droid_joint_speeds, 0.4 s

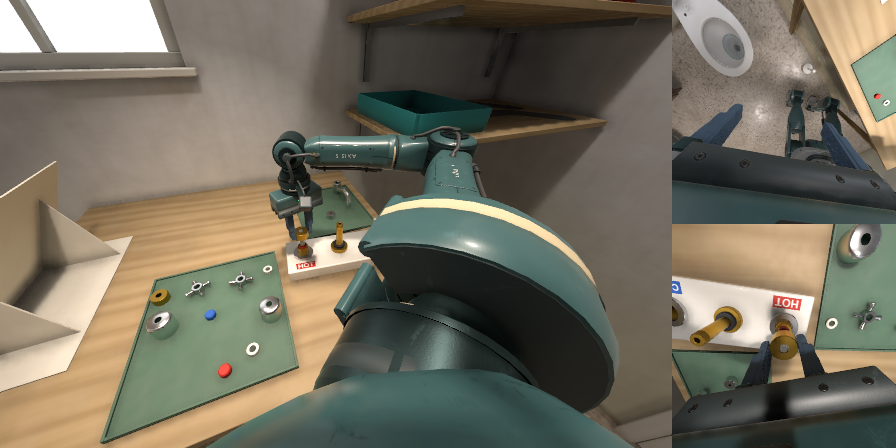R joints 102 86 -101 114 -89 90 -127, 367 -415 940, 0 0 -100, 43 90 0, 36. L joints -6 125 38 118 -45 96 -136, 307 281 1163, 0 0 -100, 0 -100 0, 110. Torso joints 365. Base. Head -61 38. Camera 72 -75 1305, 39 -69 -61, -87 -49 0

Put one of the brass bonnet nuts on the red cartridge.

[-0.14, 0.00, 0.04, 0.00, -0.05, -0.08, -1.33, 1.00, 0.00, 0.00, 0.00, 0.00, 0.00, 0.00, 0.00, 0.00, 0.000, 0.000, 0.000, 0.000, 0.00, 0.00]
